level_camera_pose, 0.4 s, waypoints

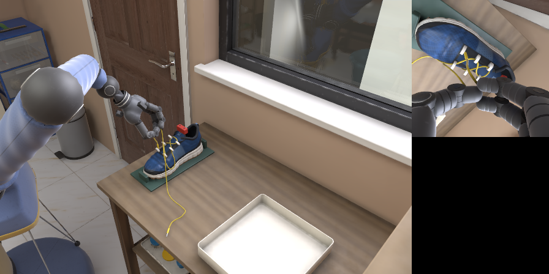R -191 771 1109, 56 80 19, 19 -35 92, 0, tips 0 -9 157, 15 4 159, -15 5 159. Base. Camera 961, -1 59 81, 100 2 0
R452693527556580519519465592000t500500500i500500500m500500500 B500500500

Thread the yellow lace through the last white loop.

R454694528t500505497i500496498m500496498
